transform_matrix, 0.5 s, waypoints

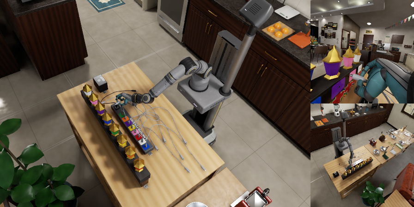R 660 -134 170, 70 -19 -69, 5 -95 31, 3, tips 14 27 90, 17 47 92, 6 38 53. Base. Camera 1067 743 1444, -38 -46 -80, -81 58 5
matrix: 0.716 0.051 0.696 0.660 0.251 -0.950 -0.188 -0.134 0.652 0.309 -0.693 0.170; gripper: 0.003; thumb: 0.014 0.027 0.090; index: 0.017 0.047 0.092; middle: 0.006 0.038 0.053
base: 0.000 0.000 0.000

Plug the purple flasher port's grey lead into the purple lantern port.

matrix: 0.721 0.000 0.693 0.698 0.223 -0.947 -0.232 -0.154 0.656 0.322 -0.682 0.107; gripper: 0.000; thumb: 0.015 0.035 0.087; index: 0.017 0.039 0.087
